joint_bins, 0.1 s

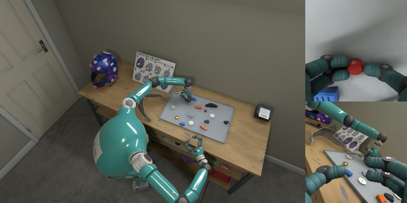R joints 67 82 -48 104 4 55 133, 478 -130 945, -3 100 7, 86 0 51, 28, tips 0 -23 129, 12 21 131, -12 22 131. L joints 103 63 -65 66 -92 91 136, 640 317 803, 0 0 -100, -35 94 0, 19, tips 0 19 129, 12 -17 130, -12 -17 130. Torso joints 344. Base. Camera 84 -682 2211, 14 60 -79, 96 -28 -5

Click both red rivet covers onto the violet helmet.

128 128 128 128 128 128 128 56 128 128 128 128 128 128 128 128 128 128 128 128 128 128 128 128 36 128 131 128 128 124 128 128 129 128 128 128 128 128
